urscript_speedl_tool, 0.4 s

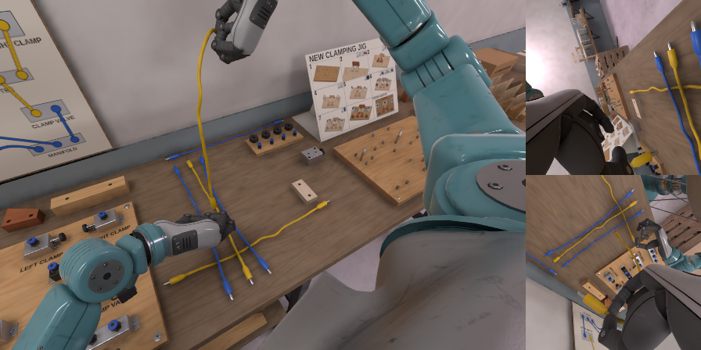R -87 146 481, -77 31 55, -12 79 -61, 0, tips 18 37 107, 20 52 108, 7 45 62. L -109 428 299, 2 50 87, -100 0 2, 13, tips 18 -27 107, 18 -67 108, 6 -44 74. Base. Head -45 46. Camera 583, 0 72 70, 100 0 0

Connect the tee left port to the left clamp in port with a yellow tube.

speedl(in_tool([0.000, 0.000, 0.000, 0.00, 0.00, 0.00]), a=5) # right
rq_move(254) # right
set_thumb([0.000, 0.000, 0.000]) # right
set_index([0.000, 0.000, 0.000]) # right
set_middle([0.000, 0.000, 0.000]) # right
speedl(in_tool([-0.043, 0.012, 0.074, 0.00, 0.05, 0.00]), a=5) # left
rq_move(219) # left
set_thumb([0.000, 0.000, 0.000]) # left
set_index([0.000, 0.000, 0.000]) # left
set_middle([0.000, 0.000, 0.000]) # left
set_base([0.000, 0.000, 0.000])
set_head([0.00, 0.00])
